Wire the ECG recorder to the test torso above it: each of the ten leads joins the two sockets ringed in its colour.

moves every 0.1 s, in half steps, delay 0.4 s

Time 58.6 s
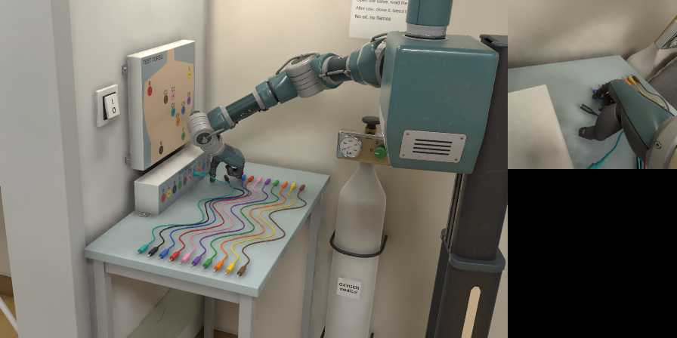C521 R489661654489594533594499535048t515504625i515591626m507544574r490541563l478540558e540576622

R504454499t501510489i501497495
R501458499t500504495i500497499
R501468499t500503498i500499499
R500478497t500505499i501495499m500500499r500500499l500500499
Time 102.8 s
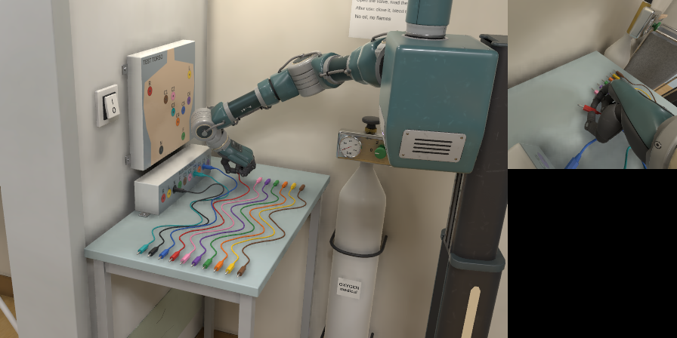C521 R498659655499594535600500504000t518535606i519555608m507545563r490542556l478542551e542575623

R468484419501462501500i502489493
R467488418501462501500
R466492416503462503500
R463494416503460503500t501508496i498492495
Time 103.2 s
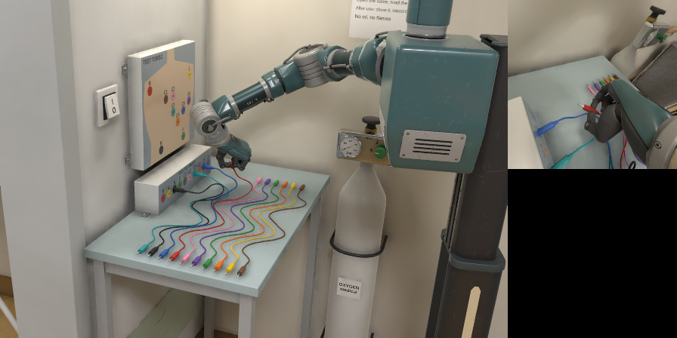C521 R492651642488593535596501530000t518535606i519555608m507545563r490543556l478542551e544570626

R463500416503460503500t501506497i497494496
R463504416503462503500t502506497
R461508415501462501500
R457512416501460501500
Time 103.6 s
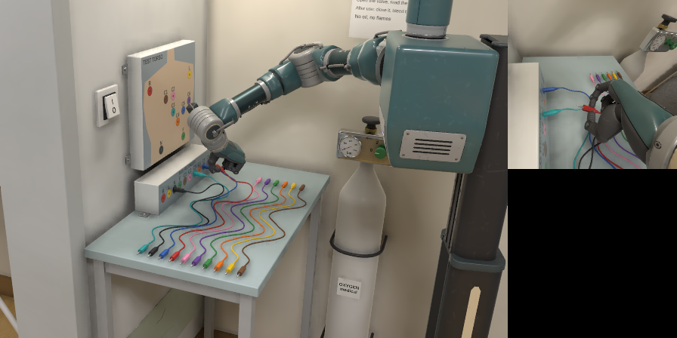C521 R484648625478592532584501555000t518535606i523555608m507545563r490543556l478542551e540570624

R457520425503464503500
R458526434503470503500
R464528452501476501500
R469526469500484500500
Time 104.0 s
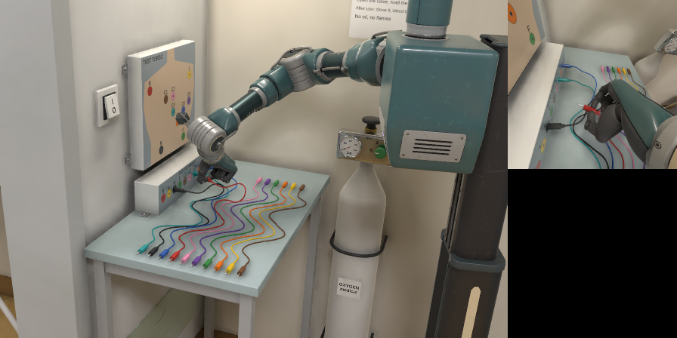C521 R476649608469591526565501576001t518535606i519555608m507545563r490543556l478542551e533572618

R479522484500490500500
R487518493
R494510497
R499506499
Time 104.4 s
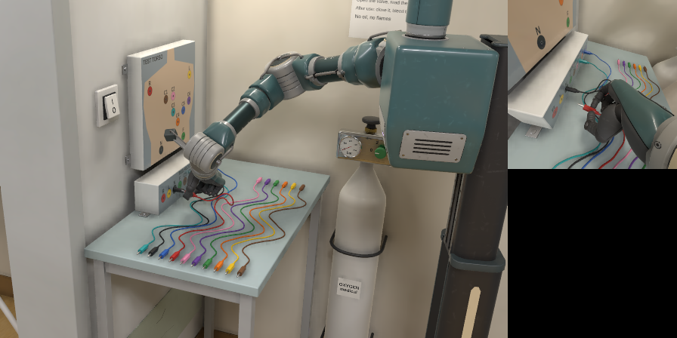C521 R466654595463591520546500589001t518535606i519555608m507545563r490543556l478542551e525576611

Rt501507497i501493496
hold
Rt500509496i502491495
hold
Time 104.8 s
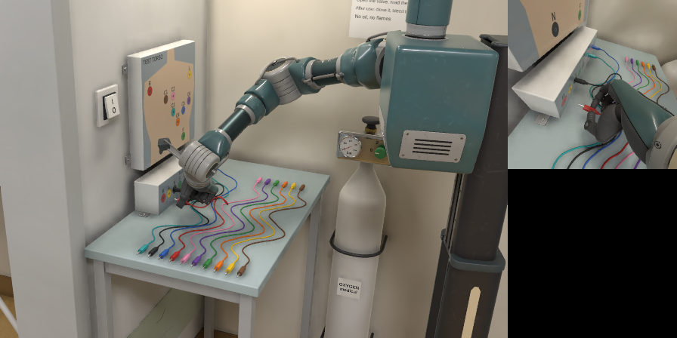C521 R463658593462591518542500591001t518535606i519555608m507545563r490543556l478542551e523578608

hold
Ri500490495
Rt501507497i499492496
hold
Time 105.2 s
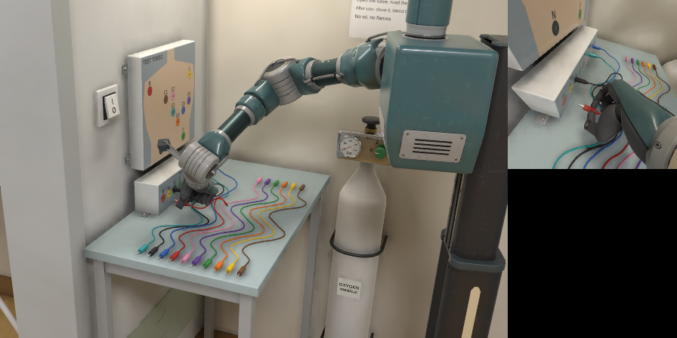C521 R463659593462591518543500591000t518535606i519555608m507545563r490543556l478542551e523578608

hold
R491496503499496496500
R482494507497492489500
R477492508494492486500
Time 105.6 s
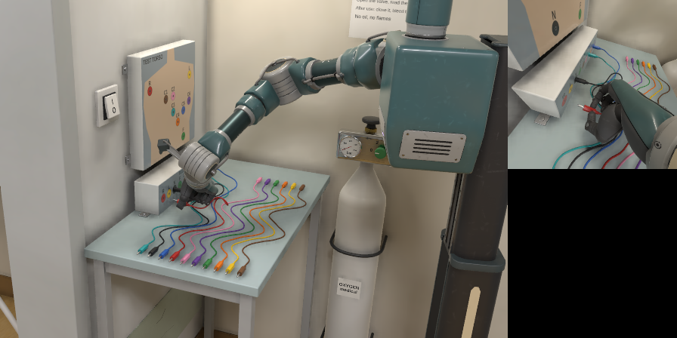C521 R463659593462591518543500591000t517535606i519555608m507545563r490543556l478542551e523578608

R480492508494492486500
R484494507497496491500
R487498504
R491500503501500499500
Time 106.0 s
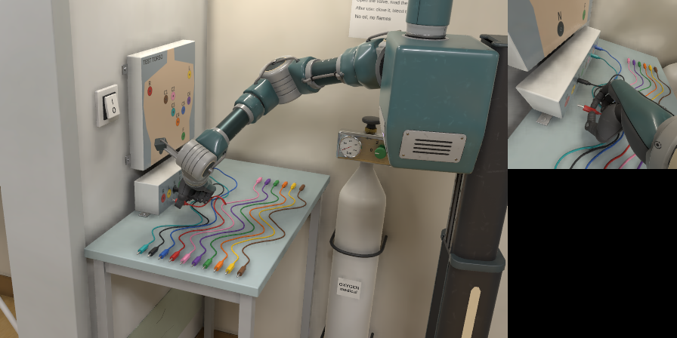C521 R461658594465592516540500592001t517534606i519555608m507545563r490543556l478542551e522577608

R493500501
R497498500
R500496497
R500494497
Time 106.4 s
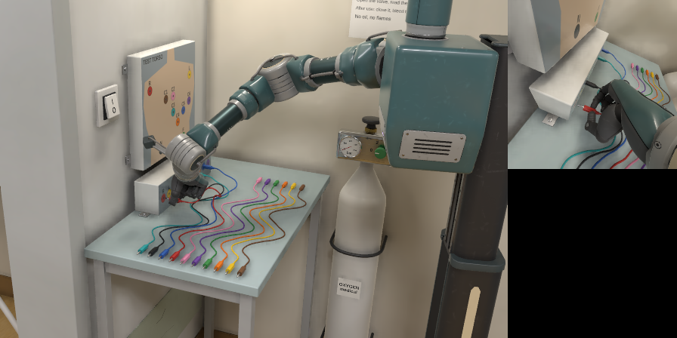C521 R457658595471595512537499593001t517534606i519555608m507545563r490543556l478542551e521576607

R499494496
R497496497
R497500500t501509496i502491495
R496500501
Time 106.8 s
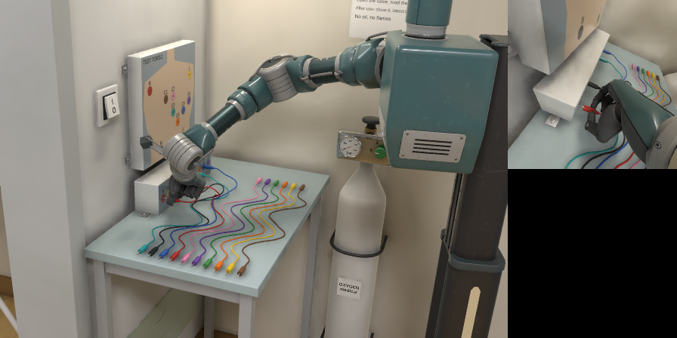C521 R456658596471595513537499593001t517534606i519555608m507545563r490543556l478542551e520576606

R496500501t501510495i502490494
R494500500t502511494i502489493
Rt502513493i502487492
Rt502514492i503486491
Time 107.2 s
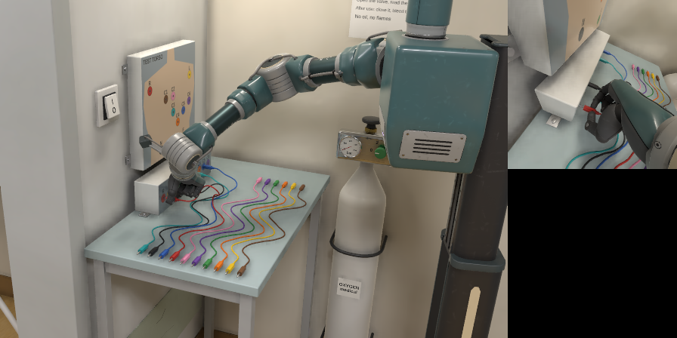C521 R456657596471595513537499593001t517534606i519555608m507545563r490543556l478542551e520576606

Rt502516492i503485490
Rt503516491i503484489
hold
Rt504519489i504481487
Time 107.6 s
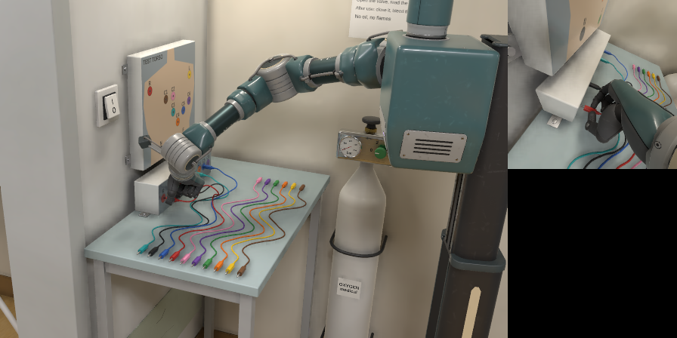C521 R455657596471595513537499593000t517535606i519555608m507545563r490543556l478542551e520576606

Rt505526481i506475479
R499498499500502503500t505527480i506474478
R496498499500504503500t505528480
R494496497500504503500
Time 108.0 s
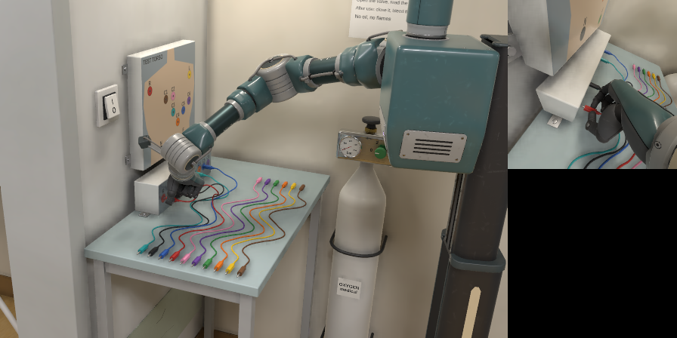C521 R455658596471595513537499593000t516535606i519555608m507545563r490543556l478542551e520576606

R492496500503504503500t506528479i507473477
R489496500
R487496501
R486494503
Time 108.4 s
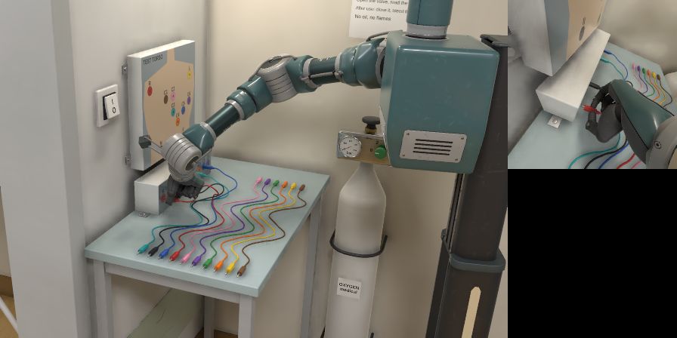C521 R455658596471595513538499592000t516536606i519556609m507545563r490543556l478542551e520576605

R483494505500500503500
R480494505
R477494505
R476494507
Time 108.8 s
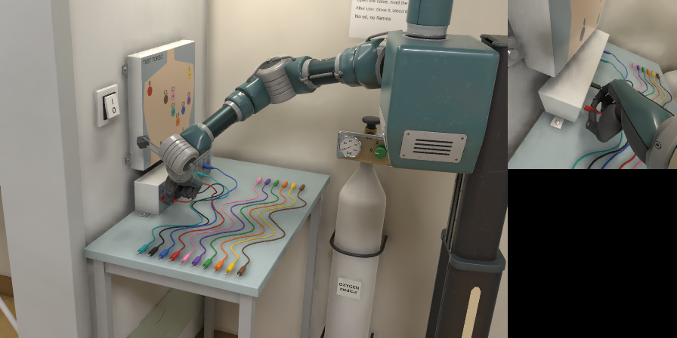C521 R454658596470594515540498592000t516537606i518556609m507545563r490543556l478542551e519577604

R480494505
R479492507
hold
hold
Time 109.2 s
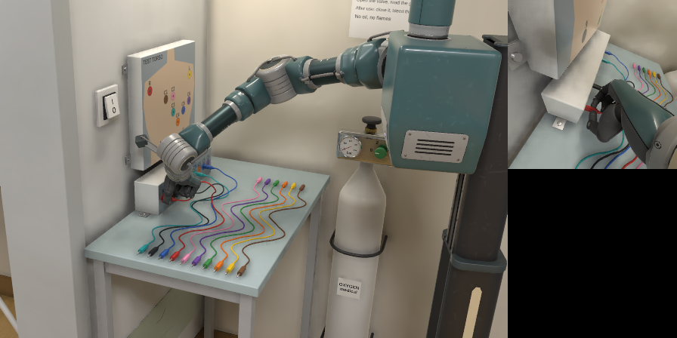C521 R453657597470594514540499592000t515537606i518556609m507545563r490543556l478542551e518577603

hold
R493494501
R504496499500500500500t506521486i505477483
R506498497t502508496i502491495
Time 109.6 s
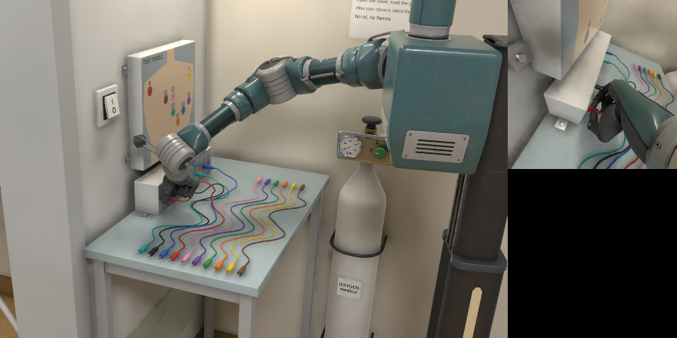C521 R452657597470594514540499592000t513537606i518557609m507545563r490543556l478542551e518577603

Rt499500500i500501500
Rt499499500
R501498499t499498500i499502500
Rt500498499i500502499
Rt500494501i499506499m500500502r500499501l500499501
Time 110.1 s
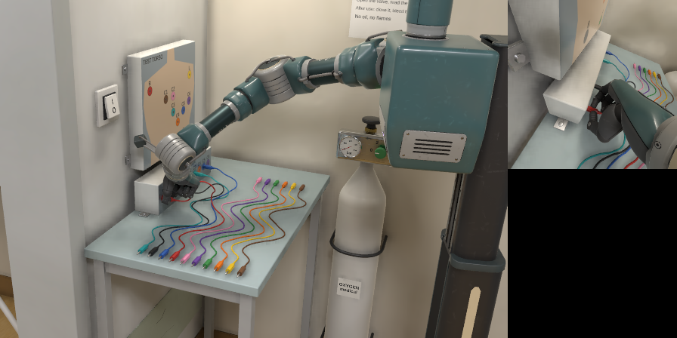C521 R452657597470594515540499592000t514537606i519556609m507545563r490543556l478542551e518577604

Rt502492502i499507499m500499506r500497503l501498503
Rt503495500i499504499m500498507r500498506l501498505
Rt503499499i500501499m500499507l500499504
Rt502501499m500500505r500500503
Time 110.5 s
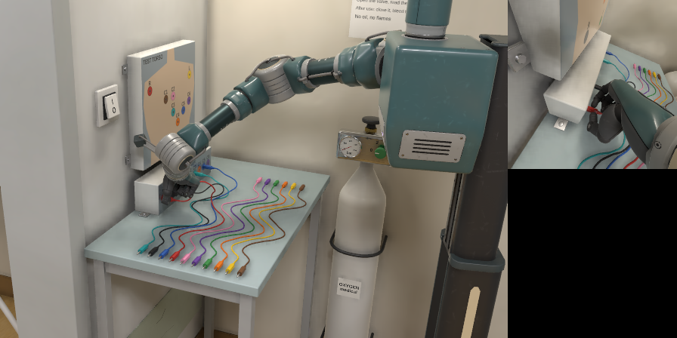C521 R452657597470594514540499592003t513534606i518560609m507545563r490543556l478542551e518576604

R506492497m500501504r500500502l500500502
R510484496r500500502
R514474494t501500500r500500502l501500502
R516470493r500500502
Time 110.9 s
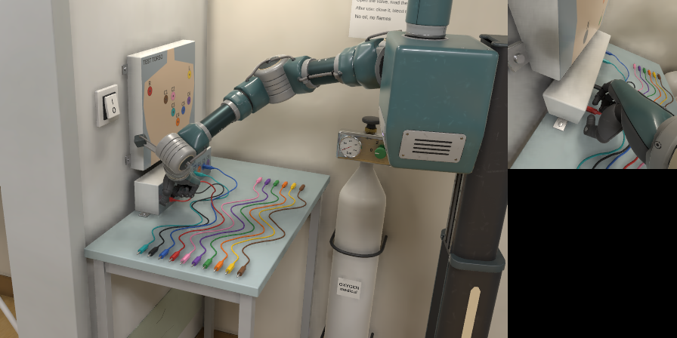C521 R452657597470594514540499592010t516529606i517565608m507543571r490540562l478539556e518576604

R517474495500508500500r500500502l500500502e500484506
R520484495500516500500r500500502
R527490499501524501500l500500501
R535492505501530501500
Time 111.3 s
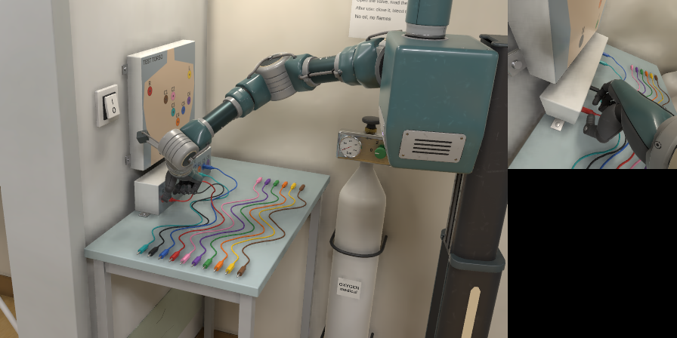C521 R454654596470594514540499592010t517529606i517565608m507544574r490540564l479539558e519575606

R544490516500536503500
R546490525499538501500
R546490530499540501500
R548490534500540503500t500497500i500503500
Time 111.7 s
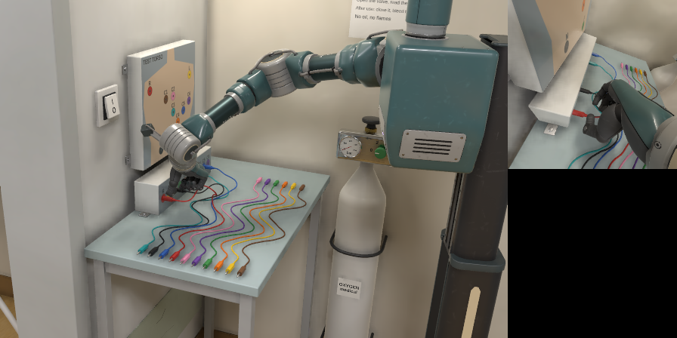C521 R459651596471594518551499586010t518529606i517565608m507544574r490540566l478539560e520573607

R548490540500540503500t499491501i499508500
R549492544500540503500t498487502i498513501e527490527
R549494547500540503500t497484509i498516509e527482527
R548492549500540503500t498485514i499514516e529484527
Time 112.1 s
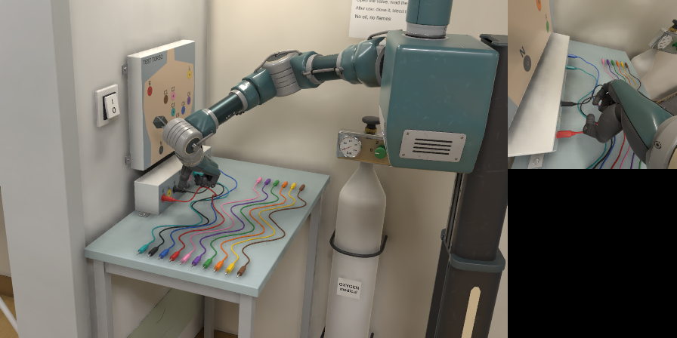C521 R467649601475594524570500571010t518529606i517565608m507544574r490540566l478539560e523574610

R548492551500540503500t500490514i500507513e535490527
R549494556499540501500t500495507i500505506
R547496560499540501500
R546496561500540503500t500498501
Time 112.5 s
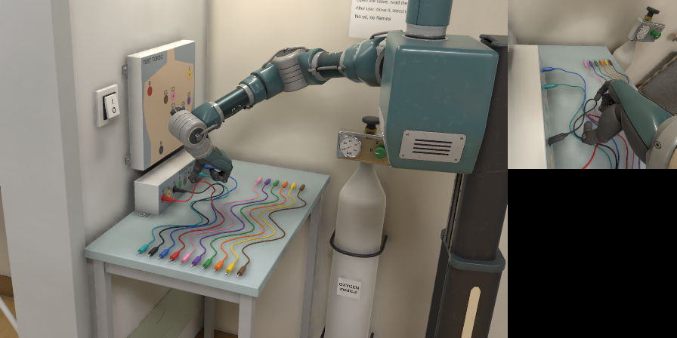C521 R478647612482593531589503545035t515513613i515582614m507544574r490540566l478539560e529572616

R547496563500538503500
R547496566500538503500
R546498570500540503500
R542498571500540503500
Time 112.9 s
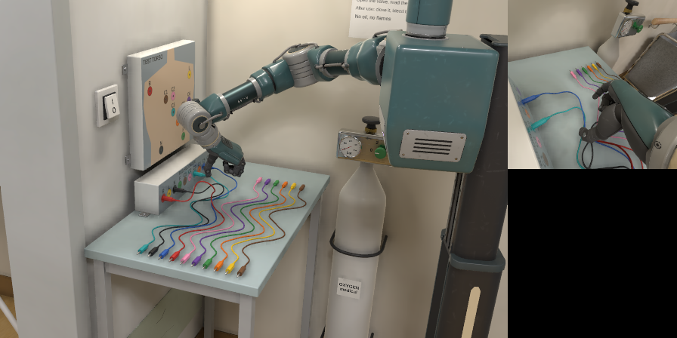C521 R487646622488593534598504522046t515506623i515589624m507544574r490540566l478539560e537570622

R537500567500536503500
R532502558500530503500
R525502548500524503500
R518500538501518501500
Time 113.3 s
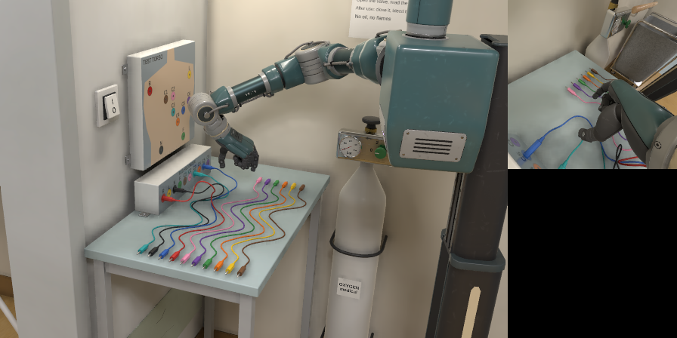C521 R498646638497593536599507490048t515503624i515590624m507544574r490540566l478539560e545569626

R512500524500512500500
R508500514500508500500
R504500507
hold
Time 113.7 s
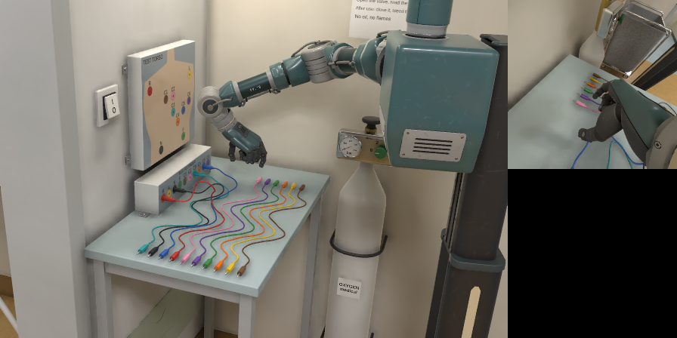C521 R504647650503593536595509470048t515503624i515590624m507544574r490540566l478539560e550569629

hold
hold
R501506499
R501514499
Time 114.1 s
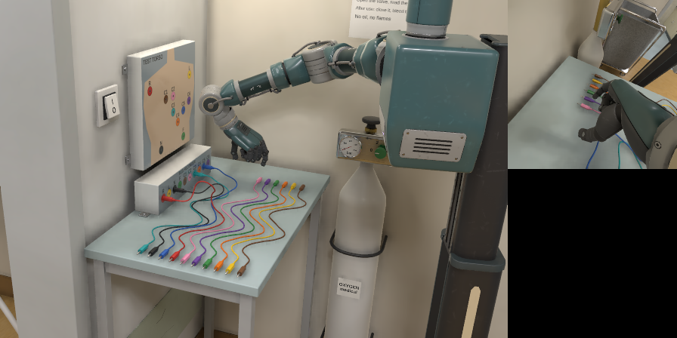C521 R505647654505593536593509465048t515503624i515590624m507544574r490540566l478539560e550569629

R501524499
R500530497500502500500
R501534499
R501536499
R503532497
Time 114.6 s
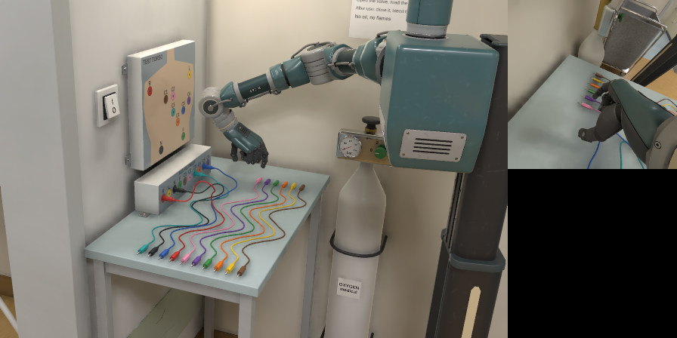C521 R505649654505593536593509465048t515503624i515590624m507544574r490540566l478539560e549569628

R501522499
R503512497
R500506497
R500502497
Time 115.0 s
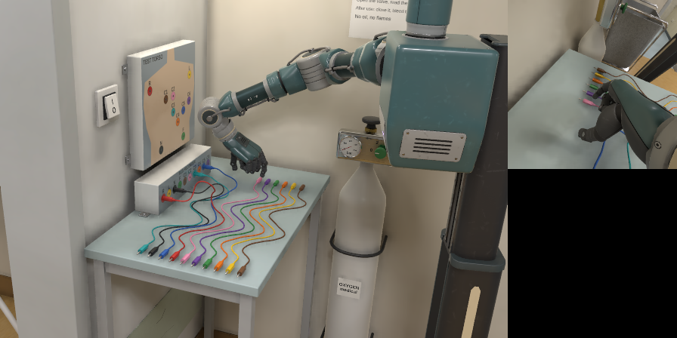C521 R505656654506593536593508464048t515503624i515590624m507544574r490540566l478539560e547573626

hold
R503498497
Rt500503495i500497496
Rt500509500i500492500m500500499r500500499l500500499
